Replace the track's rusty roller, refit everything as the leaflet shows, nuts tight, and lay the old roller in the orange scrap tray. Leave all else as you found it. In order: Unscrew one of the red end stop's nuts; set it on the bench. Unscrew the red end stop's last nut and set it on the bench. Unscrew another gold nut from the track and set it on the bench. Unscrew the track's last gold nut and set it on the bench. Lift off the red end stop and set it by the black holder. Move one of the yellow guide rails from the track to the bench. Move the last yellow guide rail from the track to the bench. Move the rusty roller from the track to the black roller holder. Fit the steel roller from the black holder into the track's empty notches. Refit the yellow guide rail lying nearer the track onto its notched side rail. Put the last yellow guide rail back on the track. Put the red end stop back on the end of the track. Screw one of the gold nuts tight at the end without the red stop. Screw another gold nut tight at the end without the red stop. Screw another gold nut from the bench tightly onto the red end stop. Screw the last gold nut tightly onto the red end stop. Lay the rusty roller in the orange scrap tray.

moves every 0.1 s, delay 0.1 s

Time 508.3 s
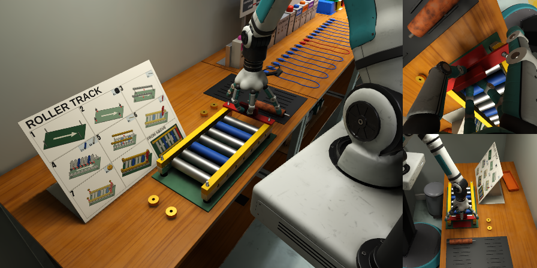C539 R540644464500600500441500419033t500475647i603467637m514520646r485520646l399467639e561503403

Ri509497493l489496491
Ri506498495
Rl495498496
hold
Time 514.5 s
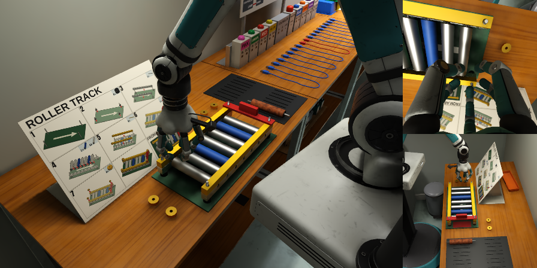C539 R482638400501600500400501492042t500471647i527491647m517523646r483524646l472491647e539496371

R483504480500507501500
R483504480500507501500
R482503480499508501500
R482504479499508500500
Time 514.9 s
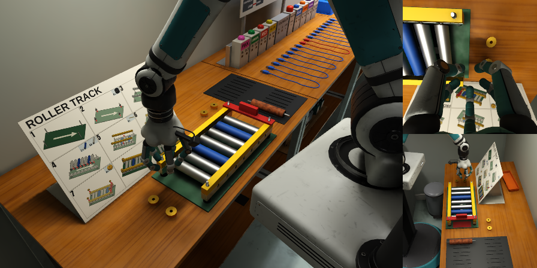C539 R473640390500600500400500505042t500471647i527491647m517523646r483524646l472491647e534498368

R483507479500508500500
R483511480500509501500
R488520485500509501500
R493528491500508500500
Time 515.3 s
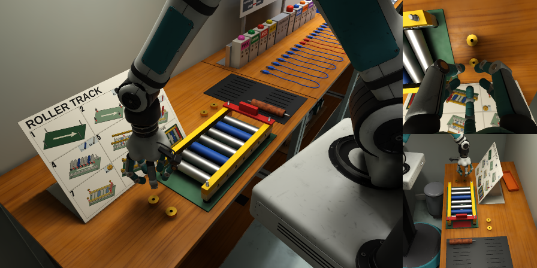C539 R467645383500600500401500516042t500471647i527491647m517523646r483524646l472491647e527502366

R498531496499507500500
R500530499499507501500
R502523500500505501500
R502515500500503501500
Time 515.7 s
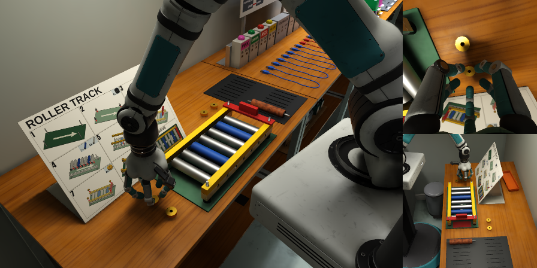C539 R466658382501600500403501525042t500471647i527491647m517523646r483524646l472491647e519510368

R501506500
hold
hold
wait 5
R502504500
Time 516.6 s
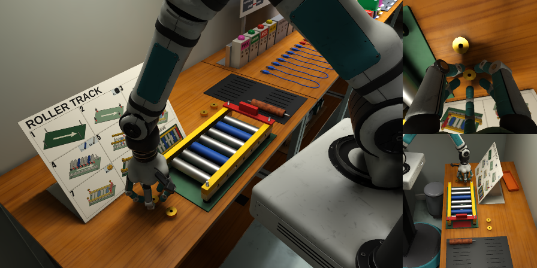C539 R466660382500600500404500526042t500471647i527491647m517523646r483524646l472491647e518511368

R503508500
R502510500
R501508500
R502505500
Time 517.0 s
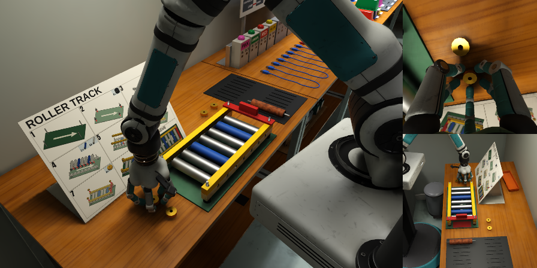C539 R466664382500600500404500526042t500471647i527491647m517523646r483524646l472491647e516513369

hold
hold
Rt500502499i498501499r501499500l502500500
Rt500506499i495502499m498497500r502497500l505501500
Rt500505500i495502500
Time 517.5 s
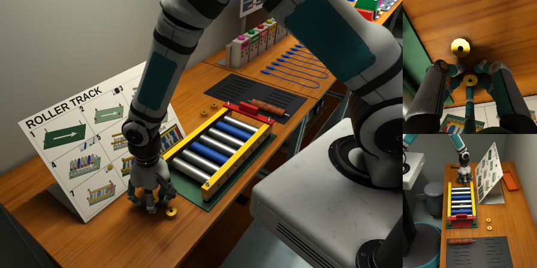C539 R466665382500600500404500526040t500473646i526491646m517523646r484523646l473491647e515513369

Rt500504500r502496500l505502500
Rt500504500i496501500m498497500r503496500l505502500
R501499500t500505500i495502500m498497500l505502500
Ri495502500m498497500r503496500l505502500
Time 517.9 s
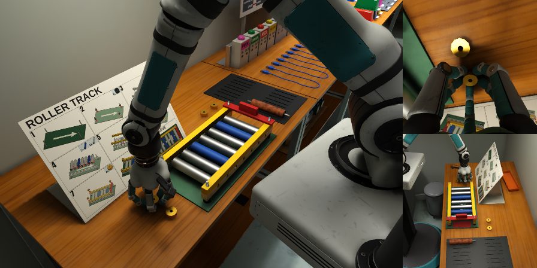C539 R466665382500600500404500526030t500479646i521493647m514519646r486519646l479493647e515513369

Rt500504500i495502500m497497500r503496500l505502500
R501498500t500499500i500500499m499499500r501498500l501500499
R501492500t500504498i493502496m497496497r503496497l506502496
R501486500t500508496i488504493m494491494r507491494l512504493
